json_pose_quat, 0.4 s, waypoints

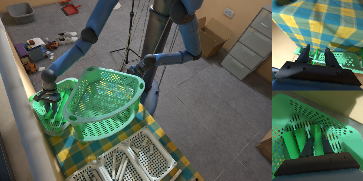R 735 -58 26, 36 22 -91, 52 -85 0, 31. L 309 106 83, 61 -28 -74, 28 95 -13, 50. Base. Camera 805 532 922, -49 -32 -81, -68 72 13
{"right": {"position": [0.735, -0.058, 0.026], "rotation": [0.059, -0.941, -0.263, -0.207], "gripper": 0.031}, "left": {"position": [0.309, 0.106, 0.083], "rotation": [0.342, 0.113, 0.927, -0.109], "gripper": 0.050}, "base": [0.000, 0.000, 0.000]}

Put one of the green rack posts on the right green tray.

{"right": {"position": [0.736, -0.024, 0.181], "rotation": [0.073, -0.893, -0.385, -0.222], "gripper": 0.029}}
